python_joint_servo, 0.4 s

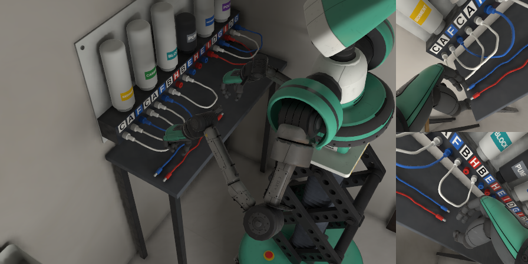R joints 14 0 -43 125 -24 -106 29, 389 -14 136, 2 -12 -99, 100 0 2, 23, tips 15 28 124, 24 66 125, 7 66 125, -10 40 66, -21 40 59. L joints -10 43 11 138 30 -84 22, 392 314 140, 1 10 -100, -100 -1 -1, 23, tips 15 -28 124, 24 -66 126, 6 -66 125, -10 -40 66, -21 -39 60. Torso joints 294. Base. Camera -243 1029 1241, 42 -54 -73, -81 -58 -3
right.servo_j([0.246, 0.001, -0.742, 2.188, -0.414, -1.845, 0.515])
right.gripper.move(0.023)
right.move_thumb(0.015, 0.028, 0.124)
right.move_index(0.024, 0.066, 0.125)
right.move_middle(0.007, 0.066, 0.125)
right.move_ring(-0.010, 0.040, 0.066)
right.move_little(-0.021, 0.040, 0.059)
left.servo_j([-0.180, 0.758, 0.196, 2.408, 0.531, -1.468, 0.388])
left.gripper.move(0.023)
left.move_thumb(0.015, -0.028, 0.124)
left.move_index(0.024, -0.066, 0.126)
left.move_middle(0.006, -0.066, 0.125)
left.move_ring(-0.010, -0.040, 0.066)
left.move_little(-0.021, -0.039, 0.060)
torso.move(0.294)
base.move(0.000, 0.000, 0.000)

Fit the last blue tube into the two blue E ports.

right.servo_j([0.250, -0.002, -0.748, 2.183, -0.420, -1.847, 0.517])
right.move_thumb(0.015, 0.028, 0.125)
right.move_middle(0.007, 0.067, 0.126)
left.servo_j([-0.188, 0.756, 0.206, 2.406, 0.536, -1.461, 0.382])
left.move_index(0.024, -0.066, 0.125)
left.move_little(-0.021, -0.040, 0.059)
base.move(-0.006, 0.009, 0.033)
